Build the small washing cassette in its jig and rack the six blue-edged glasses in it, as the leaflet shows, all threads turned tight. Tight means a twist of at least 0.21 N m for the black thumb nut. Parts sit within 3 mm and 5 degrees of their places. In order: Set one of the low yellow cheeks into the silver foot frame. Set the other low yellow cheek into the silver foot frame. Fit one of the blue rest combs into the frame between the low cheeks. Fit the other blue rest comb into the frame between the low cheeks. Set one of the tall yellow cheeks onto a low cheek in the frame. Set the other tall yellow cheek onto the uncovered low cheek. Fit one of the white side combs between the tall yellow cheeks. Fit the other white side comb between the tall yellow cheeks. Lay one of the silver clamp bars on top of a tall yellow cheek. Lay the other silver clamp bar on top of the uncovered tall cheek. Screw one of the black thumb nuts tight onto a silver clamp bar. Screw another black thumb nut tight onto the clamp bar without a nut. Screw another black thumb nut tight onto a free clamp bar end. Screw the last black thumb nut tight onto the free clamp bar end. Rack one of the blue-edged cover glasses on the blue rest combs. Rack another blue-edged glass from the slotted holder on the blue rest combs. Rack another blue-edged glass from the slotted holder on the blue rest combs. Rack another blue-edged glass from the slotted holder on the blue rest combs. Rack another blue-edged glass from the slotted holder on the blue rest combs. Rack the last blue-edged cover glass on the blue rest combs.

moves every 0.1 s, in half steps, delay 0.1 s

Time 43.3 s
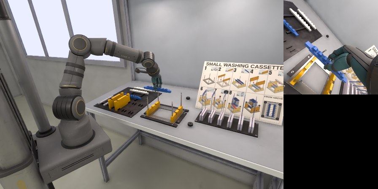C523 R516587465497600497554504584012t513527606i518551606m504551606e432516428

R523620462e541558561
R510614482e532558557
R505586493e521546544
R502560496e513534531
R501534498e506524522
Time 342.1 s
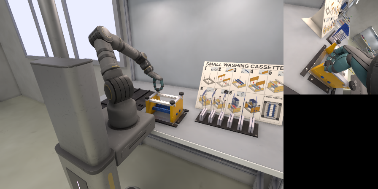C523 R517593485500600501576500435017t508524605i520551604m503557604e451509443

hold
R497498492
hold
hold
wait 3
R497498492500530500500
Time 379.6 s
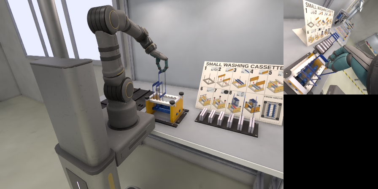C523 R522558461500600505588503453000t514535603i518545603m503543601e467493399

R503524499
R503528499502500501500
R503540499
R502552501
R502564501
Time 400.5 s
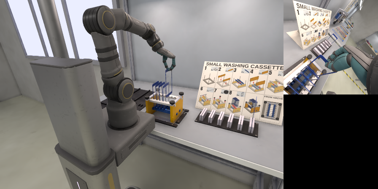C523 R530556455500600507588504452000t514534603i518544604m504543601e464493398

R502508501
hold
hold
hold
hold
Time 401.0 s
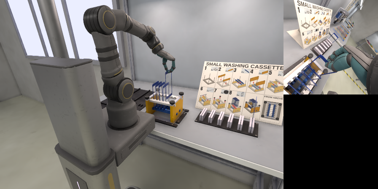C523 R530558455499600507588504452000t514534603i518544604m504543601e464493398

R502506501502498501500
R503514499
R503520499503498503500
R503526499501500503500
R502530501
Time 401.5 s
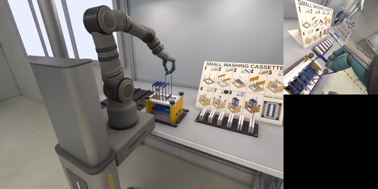C523 R530559455499600508588505453000t514534603i518544604m504543601e464493398

R502538501
R503552499
R504562500
R503564499502500501500
R503558499
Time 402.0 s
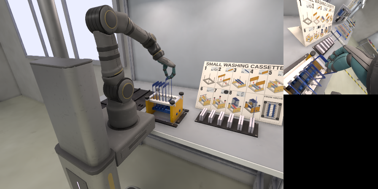C523 R530567455498600508588506452000t514534603i518544604m504543601e466493400

R500548500
R500536500498500499500
R498524504497500497500
R496514505496500494500
hold
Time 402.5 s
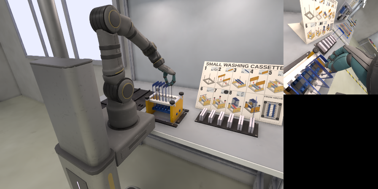C523 R530576455498600508588505452000t514534603i518544604m504543601e468492403

hold
hold
hold
hold
hold
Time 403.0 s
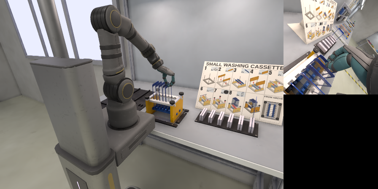C523 R530577456501600507588503452000t514534603i518544604m504543601e469492404

hold
Rt500504499i500497499m500498499
Rt500499500i500499500m500499500
Ri500501500m500501500
R502496501t500499500i500502500m500502500
R508478497t500499500i500503500m500503500
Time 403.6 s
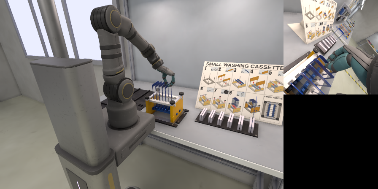C523 R530577456501600507588503452000t514532604i518545604m504543601e469492404

R521458492t500497500i500503500m500503500
R559456473499502502500t500496500i500503500m500503501
R598468455497504501500t499496500i500504501m500504502
R633486439t499496500i500505501m499505503
R652498430496504500500t499497501m499505503
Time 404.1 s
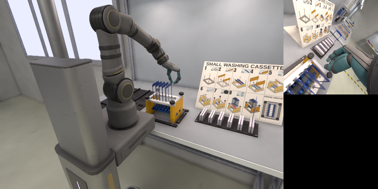C523 R539571452500600507587503451009t514528604i518550604m504548603e468492403

R660506425496504500500
R664508422496506498500m500502501
R664510422496506498500i500501500
R664510422m500501500
R664512422496504498500
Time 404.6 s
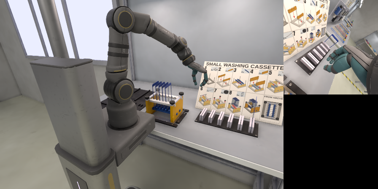C523 R569572437499600504586503448015t513525605i518553605m504553605e480493411

R664512422496504498500
R664512422496504498500
R663512424496504498500
R661512423496504498500
R655512427496504498500
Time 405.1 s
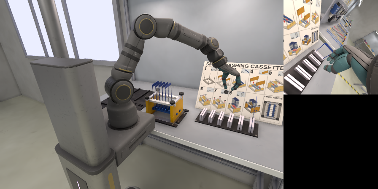C523 R599574422499600502584502446016t513525605i518553605m503553605e501501418

R636518436496504498500
R608526451
R570532469499502497500
R537532485
R515524496
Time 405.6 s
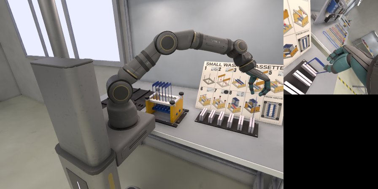C523 R622578412499600500583501444016t513525605i518553605m503553605e521517417

R504516500
hold
hold
hold
hold
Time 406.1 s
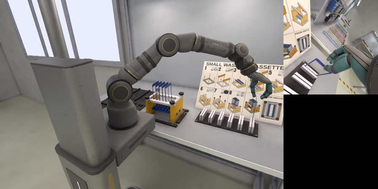C523 R623581411500600500583500444016t513525605i518553605m503553605e523520417

R497512501
R497526501
R498532499
R500532500
hold
hold
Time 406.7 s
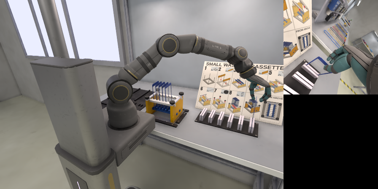C523 R623585411500600500583500444016t513525605i518553605m503553605e523520417

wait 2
R500500500
hold
Rt500504500i500497500m500497500
Rt501510498i500495499m500494498
Rt501511497i500495499
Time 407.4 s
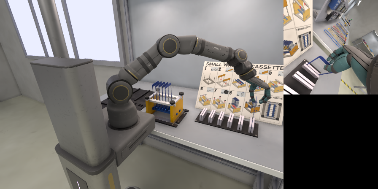C523 R623586411500600500583500444012t513527605i518552605m503552605e523521417

Rt502511496i500495498m500494497
Rt502509497i500495498m500495497
Rt501508498i500495499m500495497
Rt501507497m501495497
Rt500509496i499496499m501495497
Rt500510496i499494498
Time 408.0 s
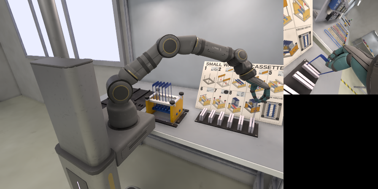C523 R623586411500600500583500444000t514537602i518547604m504547602e523521417

Rt500509496
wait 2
R499480502
R499462502
R499442502
R498434499
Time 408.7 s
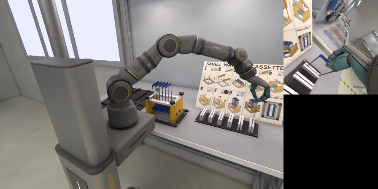C523 R623584411500600500583500444000t514537602i518546604m504546602e523520417

R500442500
R500454500
R500474500
hold
hold
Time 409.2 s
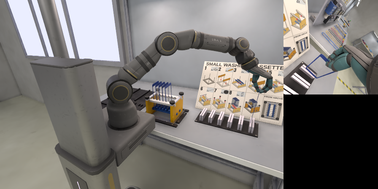C523 R623574411500600500583500444000t514537602i518546604m504546602e522518416

hold
hold
R478492510
R453484523501500498500
R415472540501498498500e423424506
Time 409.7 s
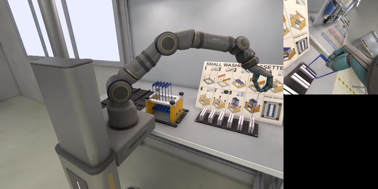C523 R622574411500600500583500444000t514537602i518546604m504546602e521518416

R385464555502496496500
R362458563
R350456571502496496500
R346454571502496496500
R343454572
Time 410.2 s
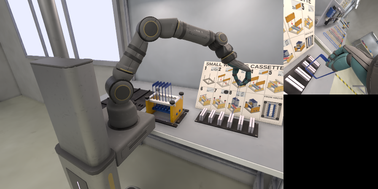C523 R602567421503600501584498445000t514537602i518546604m504546602e503502417

R343454572503494499500
R343454572503494499500
R344454570501494498500
R346452571501496498500
R346452571501496498500
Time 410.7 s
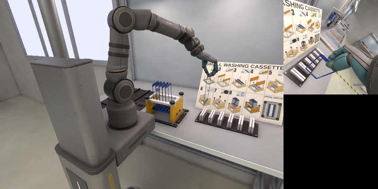C523 R572559435505600503586497449000t514537602i518546604m504546602e479493410

R346452571502496496500
R348454572
R354464566501496498500
R389500551
R429536533500498500500
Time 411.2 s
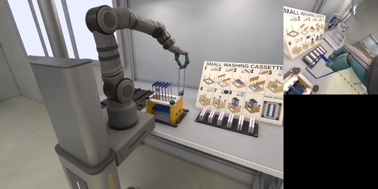C523 R543550449508600504587495451000t514537602i518546604m504546602e465493399

R465552516
R487548510
R496530505
R501518503
hold
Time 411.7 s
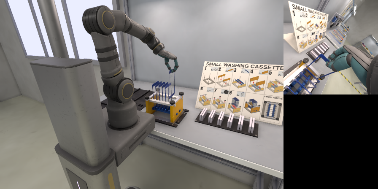C523 R534557453509600504587494451000t514537602i518546604m504546602e464493398

hold
hold
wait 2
R502508501501500498500
R503514499499498497500
R503522499
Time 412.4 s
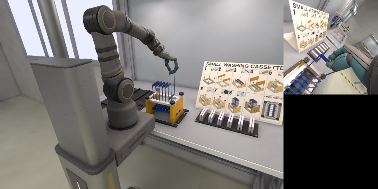C523 R534558453508600504587495452000t514537602i518546604m504546602e464493398

R503526499
R502534501
R499544502501500498500
R498558504499500497500
R497568503498500495500
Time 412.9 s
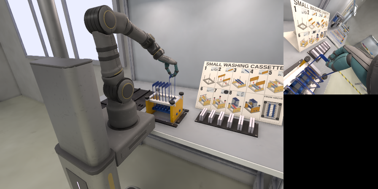C523 R534564453510599503588493452000t514537602i518546604m504546602e465493400

R497566503
R499556502
R500542500
R500532500
hold
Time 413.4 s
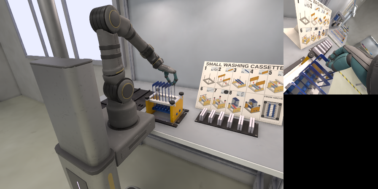C523 R533575453512599502587491452000t514537602i518546604m504546602e468492404

hold
R502504501
hold
hold
hold
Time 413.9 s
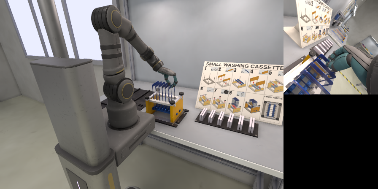C523 R533578453512599502587491452000t514537602i518546604m504546602e469492405

Rt500507497i500496498m500497499
Rt500502499i500499500m500499500
Rt500499500i500501500m500501500
R502496501t500499500i500501500m500501500
R502480501t500498500i500502500m500502500
R502464501t500498500i500502500m500503500
R500456500t500498500i500502500m500502500
R500458500t500495501i500502500m500502501
R500472500t499494502i500503501m500502502
